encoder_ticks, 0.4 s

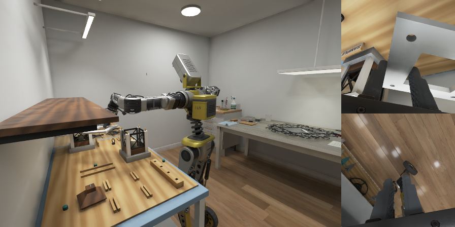R joints 134 81 -116 121 -75 102 -106, 329 -349 291, 0 0 -100, -56 -83 0, 14. L joints 117 91 -112 109 -108 79 52, 418 499 228, 35 22 -91, -55 84 -1, 34. Torso joints 483. Base. Camera -618 991 486, 65 -74 -17, -75 -66 -1
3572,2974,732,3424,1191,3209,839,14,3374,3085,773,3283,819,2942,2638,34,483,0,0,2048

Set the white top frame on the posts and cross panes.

3572,2975,732,3424,1191,3209,839,14,3425,3030,869,3413,852,3194,2937,24,483,0,0,2048
